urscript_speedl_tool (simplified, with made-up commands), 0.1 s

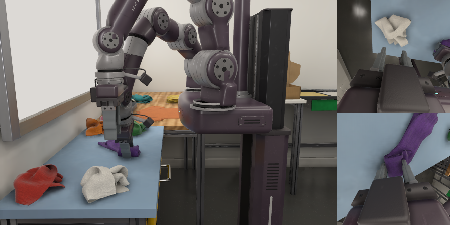R -145 311 939, 3 90 43, 5 -43 90, 44. L -143 184 693, 0 100 0, 0 0 100, 42. Base. Camera 1136, 0 19 98, 100 1 0

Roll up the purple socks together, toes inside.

right: speedl(in_tool([0.003, 0.021, 0.016, 0.00, 0.00, 0.00]), a=5)
right: rq_move(153)
left: speedl(in_tool([0.000, 0.000, 0.000, 0.00, 0.00, 0.00]), a=5)
left: rq_move(140)
set_base([0.000, 0.000, 0.00])
